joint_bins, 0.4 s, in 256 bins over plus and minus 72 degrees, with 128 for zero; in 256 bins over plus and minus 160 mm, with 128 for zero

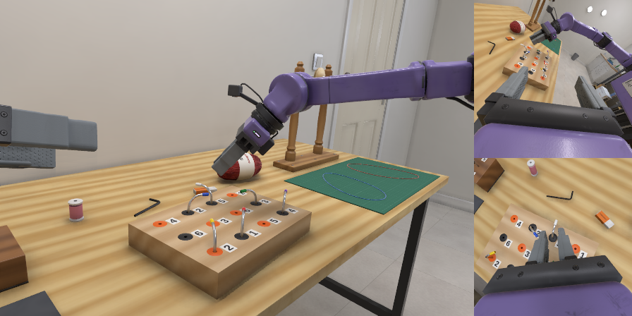R joints 89 22 79 61 94 47 -30, 713 -39 130, 42 49 -76, 77 -63 1, 22. L joints 134 56 13 86 53 -84 107, 540 283 237, 18 -96 -21, -89 -25 39, 94. Torso joints 737. Camera 157 337 327, 77 -58 -26, -59 -81 6

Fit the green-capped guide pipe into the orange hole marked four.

125 128 135 117 141 152 74 60 128 128 128 128 128 128 128 255 128
